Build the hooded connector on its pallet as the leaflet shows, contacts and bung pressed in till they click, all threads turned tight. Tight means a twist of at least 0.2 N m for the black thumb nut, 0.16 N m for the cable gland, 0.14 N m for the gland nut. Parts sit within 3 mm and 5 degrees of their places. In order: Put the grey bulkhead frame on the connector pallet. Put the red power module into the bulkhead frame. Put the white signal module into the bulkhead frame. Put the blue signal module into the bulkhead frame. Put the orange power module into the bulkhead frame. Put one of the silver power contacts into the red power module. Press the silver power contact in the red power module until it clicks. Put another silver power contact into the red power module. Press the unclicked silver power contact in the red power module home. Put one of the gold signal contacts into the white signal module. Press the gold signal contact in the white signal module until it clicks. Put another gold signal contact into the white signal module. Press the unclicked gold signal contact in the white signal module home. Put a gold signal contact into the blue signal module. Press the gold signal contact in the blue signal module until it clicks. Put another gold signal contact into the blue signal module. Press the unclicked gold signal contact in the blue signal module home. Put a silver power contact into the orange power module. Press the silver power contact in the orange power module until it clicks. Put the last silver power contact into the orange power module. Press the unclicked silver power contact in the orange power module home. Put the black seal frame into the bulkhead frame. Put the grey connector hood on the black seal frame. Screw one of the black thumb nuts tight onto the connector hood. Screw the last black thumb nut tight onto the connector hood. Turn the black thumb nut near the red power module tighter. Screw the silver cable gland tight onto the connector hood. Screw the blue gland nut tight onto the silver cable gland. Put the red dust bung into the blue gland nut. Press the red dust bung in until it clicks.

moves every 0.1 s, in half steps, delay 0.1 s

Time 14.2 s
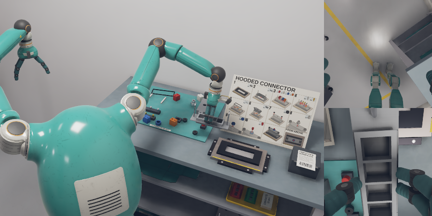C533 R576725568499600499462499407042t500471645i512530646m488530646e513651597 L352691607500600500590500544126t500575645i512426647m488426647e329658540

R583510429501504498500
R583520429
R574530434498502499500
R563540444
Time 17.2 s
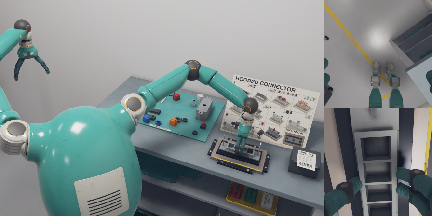C533 R606747543500600500459500409042t500471645i512530646m488530646e544666578 L352691607500600500590500544126t500575645i512426647m488426647e329659541

hold
R500498500
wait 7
R500500500t500523493i500481495m500481495
Rt500510498i500492499m500492499
R500502500t500499500i500501500m500501500
R500504500t500498500i500502500m500502500
Rt500497500i500503500m500503500
Rt500497500i500504500m500504500
Rt500489500i500509500m500509500
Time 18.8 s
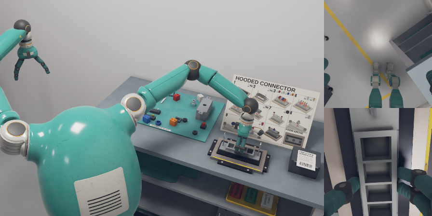C533 R606747543500600500459500409047t500468645i512532647m488532647e544666578 L352691607500600500590500544126t500575645i512426647m488426647e329659541

Rt500488500i500510500m500510500
Ri500508500
hold
hold
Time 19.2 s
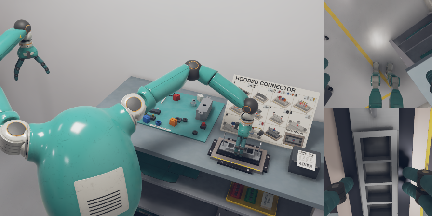C533 R606747543500600500459500409068t500457645i512542647m488542647e544666578 L352691607500600500590500544126t500575645i512426647m488426647e329659541

Rm500501500
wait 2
R495482502t500507500i500493500m500493500
R484462506t500503500i500498500m500498500
R459456519500504500500t500512499i500491499m500491499
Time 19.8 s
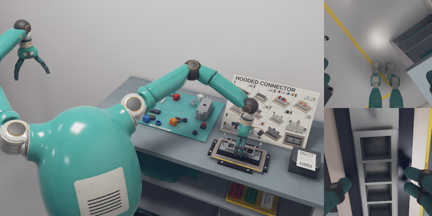C533 R605745543500600500459500409065t500458645i512540647m488540647e542664580 L352691607500600500590500544126t500575645i512426647m488426647e329659541

R431460534500506500500t500505500i500495500m500495500
R406474547500508500500t500505500i500495500m500495500
R391490551499508502500t500506500i500495500m500495500
R386498553499508502500t500516497i500488498m500488498
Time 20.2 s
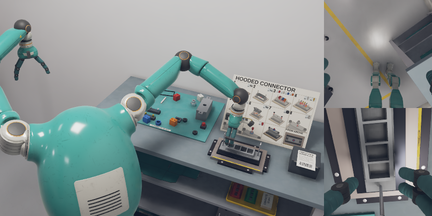C533 R592738550501600500456500410053t500465645i512535647m488535646e532657588 L352691607500600500590500544126t500575645i512426647m488426647e329659541

R385498555499510502500t500499500i500499500m500499500
R385498555499510502500
R387498556499510502500
R394500564500510500500
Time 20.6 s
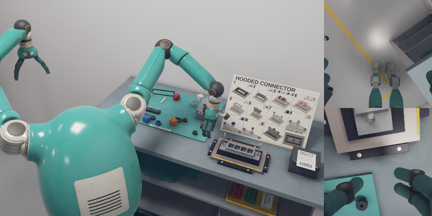C533 R567738562501600499450500414045t500469645i512531646m488531646e509649598 L352691607500600500590500544126t500575645i512426647m488426647e329659541

R404500576500510500500
R425498594501510503500
R448498611501510503500
R470500622499510502500
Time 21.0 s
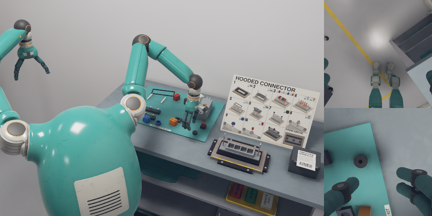C533 R547738578501600500443500418050t500466645i512533646m488533646e484648604 L352691607500600500590500544126t500575645i512426647m488426647e329659541

R481500627500510500500
R485500626502512501500
R488498625502512501500
R488498625502510501500
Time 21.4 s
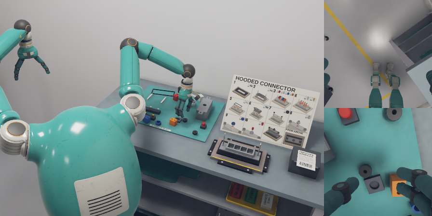C533 R541738608500600499436499423050t500466645i512533647m488533646e470656608 L352691607500600500590500544126t500575645i512426647m488426647e329659541

R487500627502510501500
R488500625502510501500
R488498625502510501500
R489498617503510499500
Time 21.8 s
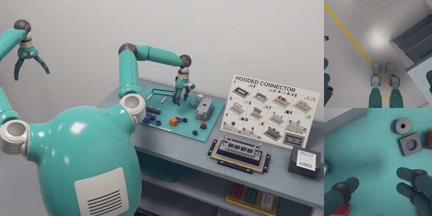C533 R538738635500600499431499428050t500466645i512533647m488533646e471665612 L352691607500600500590500544126t500575645i512426647m488426647e329659541

R488500608503510499500
R490500589503508499500
R493498573502506501500
R497498553502504501500
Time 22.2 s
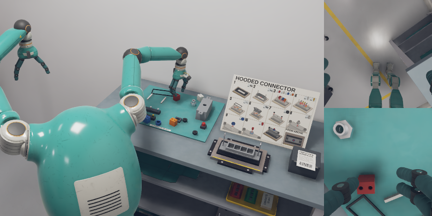C533 R536738655500600499427499432050t500466645i512533647m488533646e475670614 L352691607500600500590500544126t500575645i512426647m488426647e329659540

R498500534502504501500
R499500517
hold
hold
